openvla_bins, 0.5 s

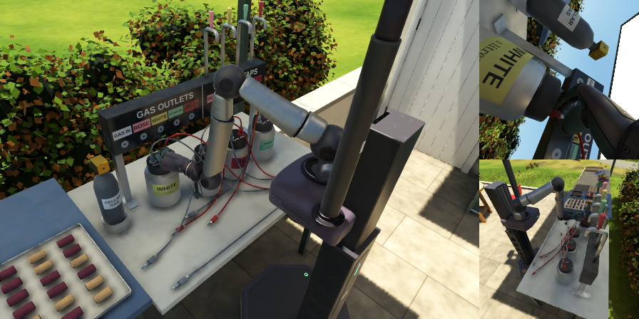R -281 -26 1234, -36 -55 75, -92 6 -39, 9, tips 11 34 124, 25 59 126, 5 58 125, -10 43 56, -22 41 51. Base. Camera 993, 5 -78 -62

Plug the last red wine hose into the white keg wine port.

127 130 130 128 127 128 1 128 128 128 128 128 128 128 128 128 128 128 128 128 128 128 128 128 128
